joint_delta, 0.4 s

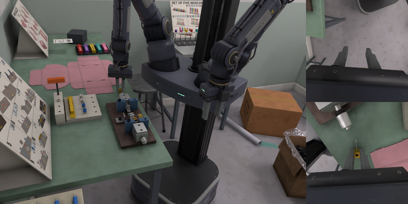R joints -18 38 -30 140 -33 4 -15, 280 -223 28, 0 0 -100, 67 -74 0, 13. L joints 28 8 20 131 -34 43 -96, 308 274 146, 0 0 -100, -92 40 0, 44. Torso joints 538. Base. Camera 1020 579 633, -67 -53 -52, -66 75 7

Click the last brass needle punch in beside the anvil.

R453353581473539703480487 L500501500499500500500500 B500500500
